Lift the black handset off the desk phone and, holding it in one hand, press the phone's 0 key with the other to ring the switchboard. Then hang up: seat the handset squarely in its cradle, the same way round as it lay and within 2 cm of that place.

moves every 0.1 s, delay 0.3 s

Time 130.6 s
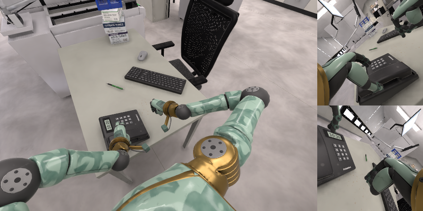C555 R497637338478595522434469569000t518537568i515540605m505536562e571577307 L468635306502596528544525414063t513498604i518423605m504423605e448557252

hold
L500500498
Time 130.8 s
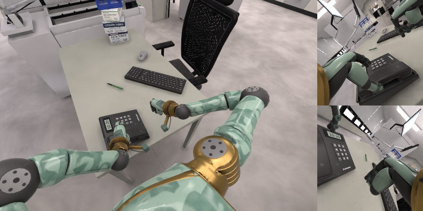C555 R497636338479595522434469569000t518537568i515540605m505536562e571577307 L468635306502596528544525414063t513498604i518423605m504423605e448557252

R500500497 L500500497
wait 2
R500499498 L500501499t500498500i500502500m500501500
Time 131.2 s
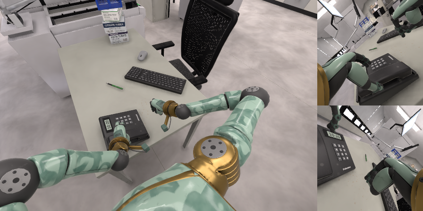C555 R497636338479595522434469569000t518537568i515540605m505536562e571577307 L468634306502596528544525414063t513498604i518423605m504423605e447557252

L500510502t500494500i500506500m500505500e500514504
L501519505e495527505
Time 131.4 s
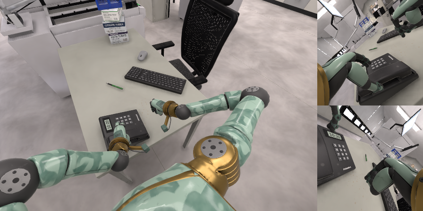C555 R497637337479595522434469569000t518537568i515540605m505536562e571577307 L468635306502596528544525414063t513498604i518423605m504423605e447557252

L501521505500499500500t500494500i500506500m500505500e495529504
L500518504t500495500i500506500m500505500e498526503
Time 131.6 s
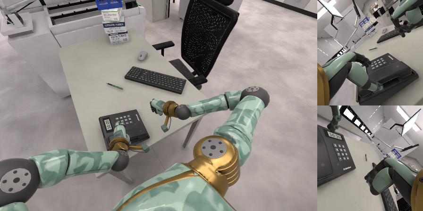C555 R497636337479595522434469569000t518537568i515540605m505536562e571577307 L468635306502596528544525414061t513498604i518424605m504423605e447557252

L500513503t500495500i500505500m500505500e497521501
L500508501t500495500i500505500m500505500e498513500
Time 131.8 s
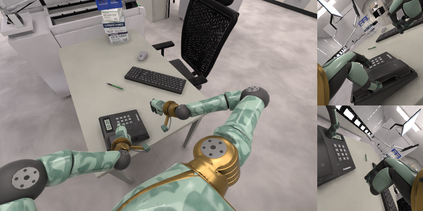C555 R497637337478595522434469569000t518537568i515540605m505536562e571577307 L469640308502596528544524414053t513494604i518428605m504427605e446563253

Lt500496500i500499500m500505500e501507501
Lt500496500i500498500m500505500
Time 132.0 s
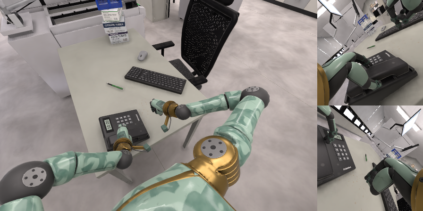C555 R497637337479595522434469569000t518537568i515540605m505536562e572577307 L469644309502596528545524414047t513491604i518432605m504430605e446569253

L500500498t500496500m500505500
Lt499500500i500501500m500501500
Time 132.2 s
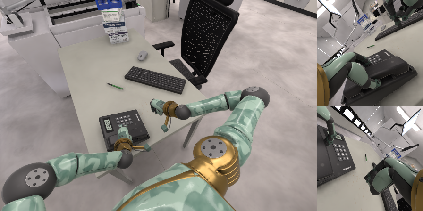C555 R497636337479595522434469569000t518537568i515540605m505536562e572576307 L469645310502596528545524414042t513488604i518434605m504433605e445571253

Lt500490499i500508500m500503499
Lt501480496i500514498m500507498
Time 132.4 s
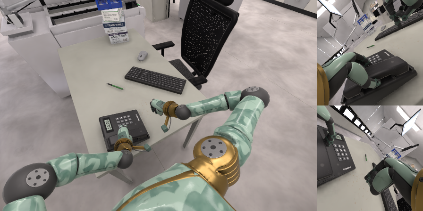C555 R497637337478595522434469569000t518537568i515540605m505536562e571577307 L469646310502596528545525414040t513486604i518432605m504435605e445572254

Lt502474493i500517497m500510498
L500497499m500510498
R499500499 L500493499t502473492i499517496m500512497e497502499
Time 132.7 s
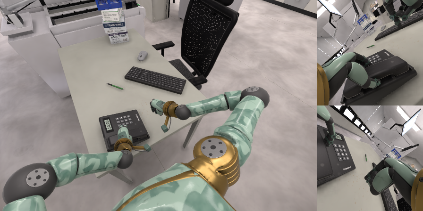C555 R497637337479595522434469569000t518537568i515540605m505536562e571577307 L469646310502596528545525414039t513486604i518434605m504435605e445572254

R493500499 L499484498501499500500i499517496e489499495
R485500498 L495475497501498500500e485496493
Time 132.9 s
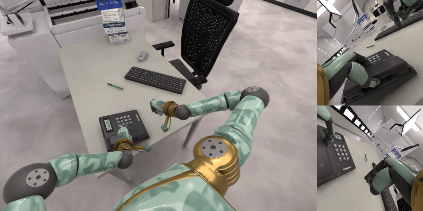C555 R497637337478595522434469569000t518537568i515540605m505536562e571577307 L469646310502596528545524414036t513484604i518436605m504436605e445572254

R472500498 L483469495500498500500e481485489
R461502498 L471468492500497500500
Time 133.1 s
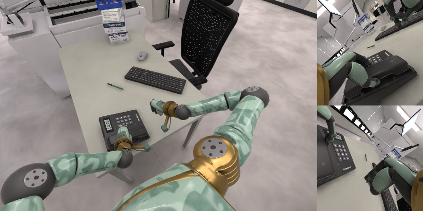C555 R497637337478595522434469569000t518537568i515540605m505536562e571577307 L469644310502596528545524414035t513484604i518436605m503436605e444572253

R455507498 L462471489500494500500
R455511497 L456475486500492500500
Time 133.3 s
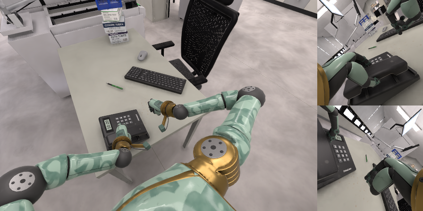C555 R494637337478595522434469569000t518537568i515540605m505536562e569578309 L468639309501596529546525415035t513484604i517436605m503436605e440570251

R464515497 L454480485500492500500
R476517496 L456484486500493501500
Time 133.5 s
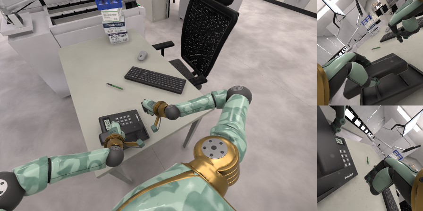C555 R485637337479595522434469569000t518537568i515540605m505536562e562582313 L461632308501596529548525416035t513484604i517436605m503436605e434565248

R488514496e484513500 L466489489500495501500
R495510497e493511498 L477492492500496500500
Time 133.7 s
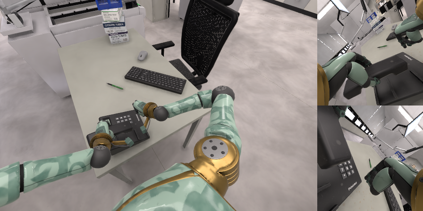C555 R475640337479595522434470569000t518537568i515540605m505536562e553586317 L452626305499596529553525419035t513484604i517436605m503436605e430559242

Re496505499 L489496495
hold
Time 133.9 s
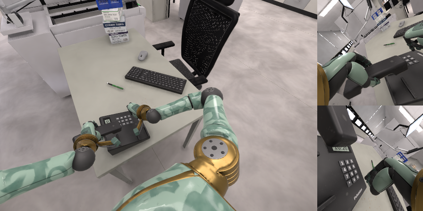C555 R470644337479595522434470569000t518537568i515540605m505536562e547590318 L442622303498596528557525422035t513484604i517436605m503436605e426556236

hold
hold
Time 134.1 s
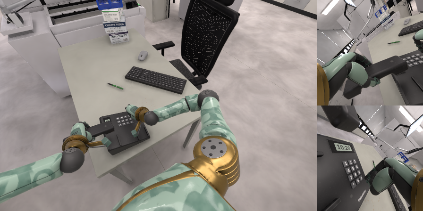C555 R469646337479595522434469569000t518537568i515540605m505536562e546592318 L437621301497596528560525424035t513484604i517436605m503436605e424554233

hold
R500500498
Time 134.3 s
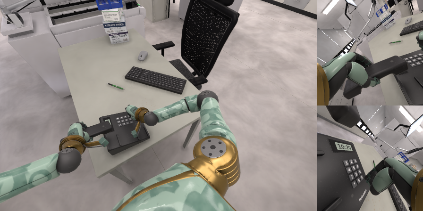C555 R468647337479595522434469569000t518537568i515540605m505536562e546592318 L436620301497596528560524424035t513484604i517436605m503436605e423554233

R499504498
R498511497
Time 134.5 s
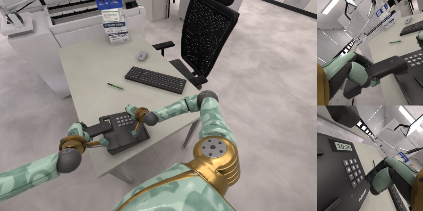C555 R468647337479595522434469569000t518537568i515540605m505536562e546592317 L436621301497596528560524424035t513484604i517436605m503436605e423554232

R497514496
R498512497
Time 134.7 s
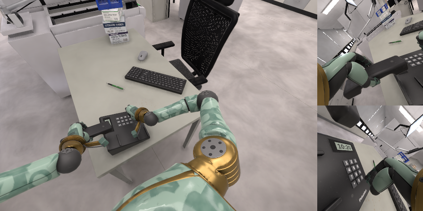C555 R468647337479595522434469569000t518537568i515540605m505536562e546592317 L436621301497596528560524424035t513484604i517436605m503436605e423554233

R498509497
R499506497
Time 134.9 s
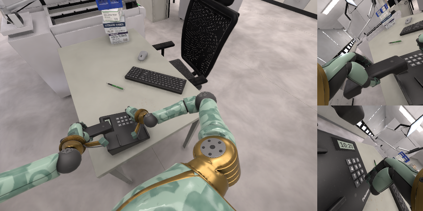C555 R468650336478595522434469569000t518537568i515540605m505536562e544594317 L436621301497596528560525424035t513484604i517436605m503436605e423554233

R499504498
hold
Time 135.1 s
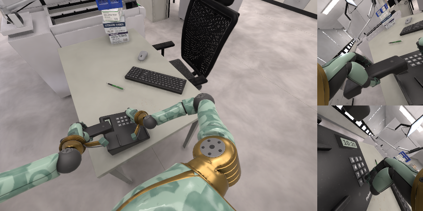C555 R467653336479595522434469569000t518537568i515540605m505536562e543595317 L436621301497596528560524424035t513484604i517436605m503436605e423554233

hold
hold
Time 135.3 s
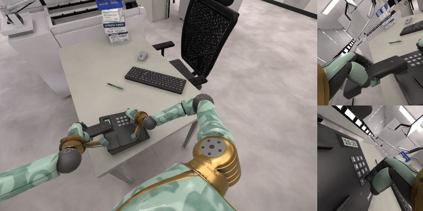C555 R467653336478595522434469569000t518537568i514541605m505536562e542596317 L436620301496596528560525424035t513484604i517436605m503436605e423554233

R501496499
R504488501 L500500499
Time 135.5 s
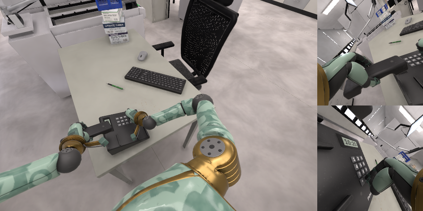C554 R466653336478595523434469569000t518537568i514541605m505536562e542596318 L435621302496596528560525424035t513484604i517436605m503436605e422554234

R508476504 L506501500500501500500
R513467508 L515502501500502501500
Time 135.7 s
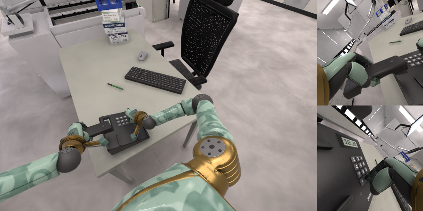C554 R466653336478595522434469569000t518537568i514540605m505536562e542596317 L435621302497596528560524424035t513484604i517436605m503436605e422554233

R521465516 L527506505499504500500
R527467523 L537510509499505500500
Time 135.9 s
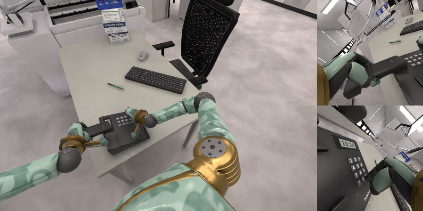C555 R468649337479595522434469569000t518537568i515540605m505536562e544594317 L436621301497596528560524424035t513484604i517436605m503436605e423554233

R528472525 L542514511499507500500
R525479523 L543517512499508499500
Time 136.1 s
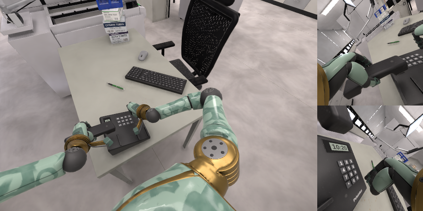C555 R472642339479595522434469569000t518537568i515540605m505536562e548589318 L440622302497596528558524422035t513484604i517436605m503436605e425555235

R517486516 L540520511499508499500
R510491509 L536523509499507499500
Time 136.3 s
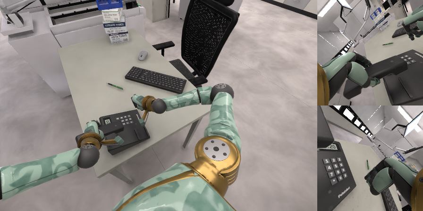C555 R478635345478595522434469569000t518537568i515540605m505536562e554584317 L449625305498596527555523420035t513484604i517436605m503436605e429556240

R504495503 L527524505499504499500
R501498499 L517522502500502500500
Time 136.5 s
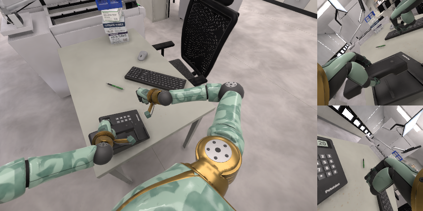C555 R482631350478595522434469569000t518537568i515540605m505536562e559580315 L458629308500597526550522416035t513484604i517436605m503436605e433559245

L508517500500502500500e506520505
L502511498e499517501
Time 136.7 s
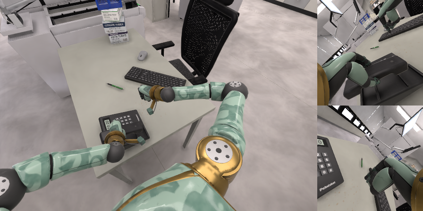C555 R484629352478595522434469569000t518537568i515540605m505536562e561579314 L466634310502597524546521414035t513484604i517436605m503436605e438564249

L500505498
hold
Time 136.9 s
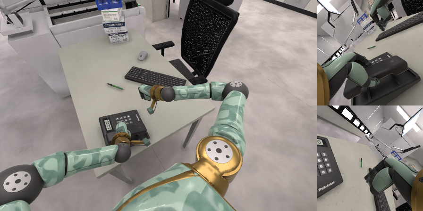C555 R484629352478595522434469569000t518537568i515540605m505536562e561578314 L469639310502597524545521413035t513484604i517436605m503436605e442568252

hold
hold
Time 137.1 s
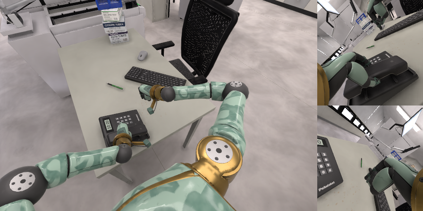C555 R484629352478595522434469569000t518537568i515540605m505536562e561579314 L469641310502597524544521413035t513484604i517436605m503436605e441572252

L500501498
L499504497
L498506496
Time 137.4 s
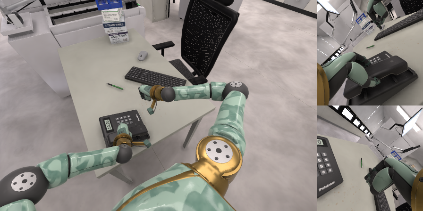C555 R484629352479595522434469569000t518537568i515540605m505536562e561579314 L469641311502597524544521413035t513484604i517436605m503436605e441572252

L497508497
L498508497
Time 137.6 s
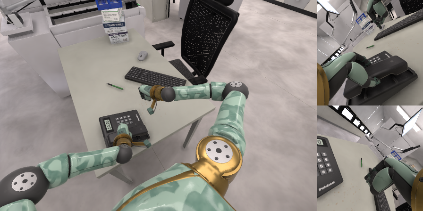C555 R484629352479595522434469569000t518537568i515540605m505536562e561579314 L469642310502597524544521413035t513484604i517436605m503436605e441572252

L499506497
L499503498
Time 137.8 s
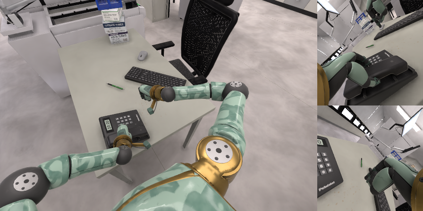C555 R484629352479595522434469569000t518537568i515540605m505536562e561579314 L469644310502597524544521413035t513484604i517436605m503436605e441573252

hold
hold
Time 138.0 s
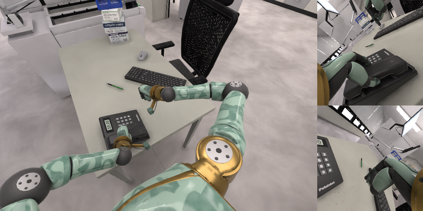C555 R484629352479595522434469569000t518537568i515540605m505536562e561579314 L468645310502597524544521413035t513484604i517436605m503436605e441575252

hold
Lt500486497i500508499m500506499
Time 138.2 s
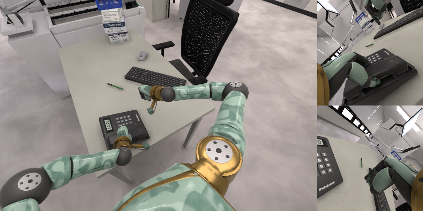C555 R484629352478595522434469569000t518537568i515540605m505536562e561579314 L468646310502597524544521413035t513484604i517437605m503436605e441575252

L500500498t499500500i500500501m500501500
L500499498t500501500i500498500m500498500
Lt500502500i500497500m500497500
Lt500503500i500496500m500496500
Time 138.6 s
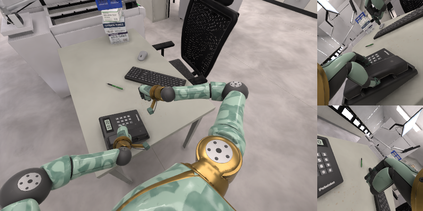C555 R484629352479595522434469569000t518537568i515540605m505536562e561579314 L468646310502597524544521413036t513485604i517436605m503436605e441575252

L500498498t500508500i500493500m500493500
L501494498t500513500i500489500m500489500
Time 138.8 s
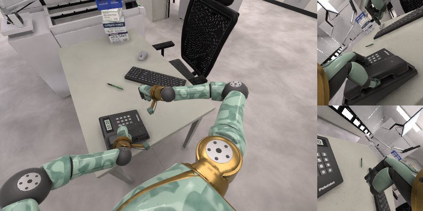C555 R484629352479595522434469569000t518537568i515540605m505536562e561579314 L468646310502597524544521413039t513487605i517435606m503435605e441575252

L501489497t500510500i500492500
L502479497
